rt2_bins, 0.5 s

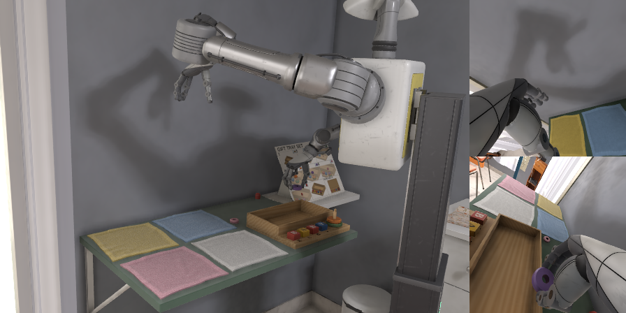R 447 -461 148, 0 -1 -100, 70 71 0, 39, tips 14 22 134, 26 78 135, 7 77 135, -11 47 60. L 675 -17 528, 0 0 -100, -100 0 0, 104, tips 9 10 133, 25 -112 135, 6 -113 135, -11 -113 131. Base. Camera -195 1266 669, 47 -86 -22, -87 -49 4

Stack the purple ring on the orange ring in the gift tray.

0 52 141 133 128 127 144 194 128 128 128 128 128 128 128 128 128 128 128 128 128 128 128 128 128 128 0 128 128 128 128 128 128 128 128 128 128 128 128 128 128 128
